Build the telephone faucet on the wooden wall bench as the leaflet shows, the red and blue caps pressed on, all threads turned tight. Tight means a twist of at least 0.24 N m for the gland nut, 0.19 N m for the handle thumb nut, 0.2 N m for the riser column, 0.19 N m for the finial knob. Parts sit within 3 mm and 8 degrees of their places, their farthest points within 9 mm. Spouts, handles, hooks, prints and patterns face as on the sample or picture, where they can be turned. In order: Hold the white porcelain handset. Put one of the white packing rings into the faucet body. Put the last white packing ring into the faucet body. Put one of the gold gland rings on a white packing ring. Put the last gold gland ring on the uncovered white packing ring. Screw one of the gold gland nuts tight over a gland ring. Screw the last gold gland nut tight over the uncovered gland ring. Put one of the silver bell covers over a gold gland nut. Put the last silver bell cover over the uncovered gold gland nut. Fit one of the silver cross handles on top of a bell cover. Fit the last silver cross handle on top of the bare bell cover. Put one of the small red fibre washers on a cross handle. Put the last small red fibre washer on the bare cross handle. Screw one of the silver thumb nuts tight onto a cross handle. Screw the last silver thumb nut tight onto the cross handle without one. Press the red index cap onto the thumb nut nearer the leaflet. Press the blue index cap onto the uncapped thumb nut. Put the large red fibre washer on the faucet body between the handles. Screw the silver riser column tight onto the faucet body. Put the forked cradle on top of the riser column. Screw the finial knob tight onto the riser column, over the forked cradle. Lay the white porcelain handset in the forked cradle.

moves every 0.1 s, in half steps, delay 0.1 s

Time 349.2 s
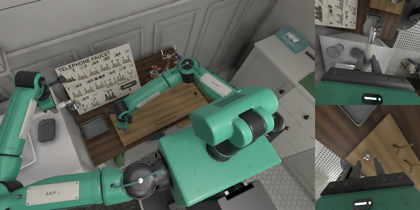C562 R467767355500600500507500600039e547682395 L396702348500600500550500413023e397661255

R503528494
R503540494
R503540497
R503534497
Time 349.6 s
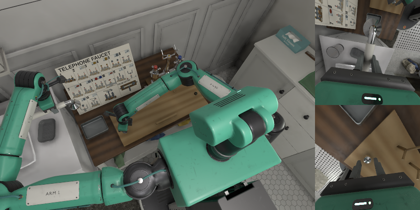C562 R467774354500600500506500600039e547685393 L396702348500600500550500413023e397661256

R503524500
R504514498
hold
R501500499
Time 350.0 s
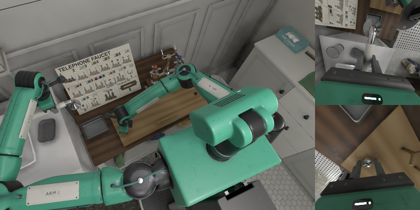C562 R467779354500600500506500600039e546689392 L396702348500600500550500413023e397661256

hold
hold
hold
R503496500500500500461
hold
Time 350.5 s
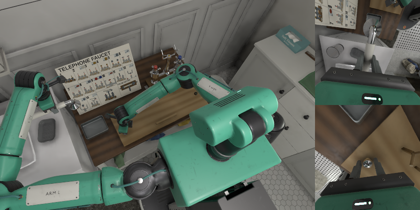C562 R467780354500600500506500600039e546689392 L396702348500600500550500413023e397661256

hold
hold
R503492500
R504480501
R510460512500494500500
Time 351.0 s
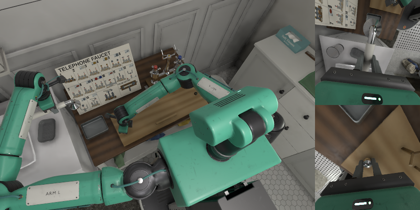C562 R467779355500600500506500600026e546688392 L396702348500600500550500413023e397661256

R521438530500486500500
R529422543499474501500
R533414550499458501500
R535412554500448500500
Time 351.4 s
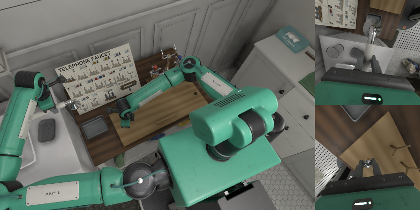C562 R471767361500600500495500600026e552681398 L396702348500600500550500413023e397661256

R533412552500444500500
R535412551500442500500
R536412552500442500500
R535412554500442500500
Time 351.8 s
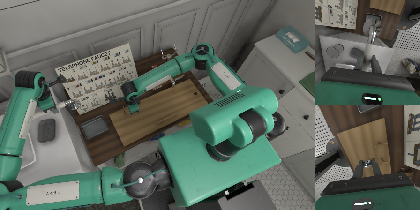C562 R478748373499600500455500589026e563668407 L396702348500600500550500413023e397661255

R535412554500442500500
R533414552500442500500
R535412554501442501500
R536414555503442500500
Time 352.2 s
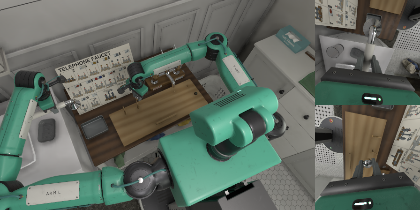C562 R485728385500600499420500561026e574657412 L396702348500600500550500413023e397661255

R538420557501442499500
R539426564500442500500e548468509
R544432573500442500500
R548444577500444500500
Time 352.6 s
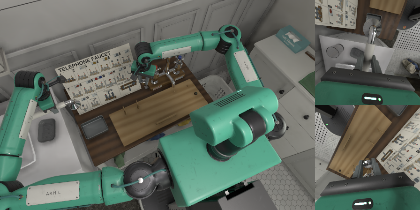C562 R493710398499600500402499520026e586649415 L396702348500600500550500413023e397661255

R553456581500442500500
R554470586500442500500
R554484588500442500500
R556496590501442501500
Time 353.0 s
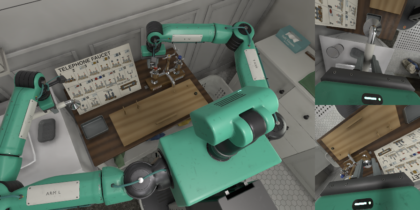C562 R504701417500600499403499476026e598647417 L396702348500600500550500413023e397661255

R556506590503442500500
R556512590503442500500
R554514588500446500500
R554518586500456500500
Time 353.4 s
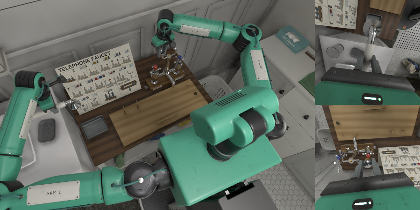C562 R515702437500600500423500437026e608651418 L396702348500600500550500413023e397661255

R550526579501470501500e517514502
R538534559501482501500
R522534532
R509524508
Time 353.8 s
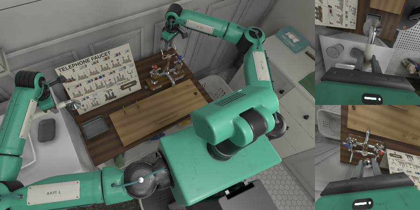C562 R525708454500600499441499420026e613655419 L396702348500600500550500413023e397661255

R503508500
hold
hold
R504498498
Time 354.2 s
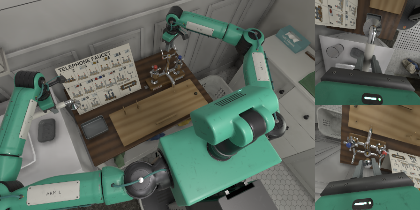C562 R526711456500600500441500419026e614657419 L396702348500600500550500413023e397661255

hold
hold
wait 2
R504502496
R505506494
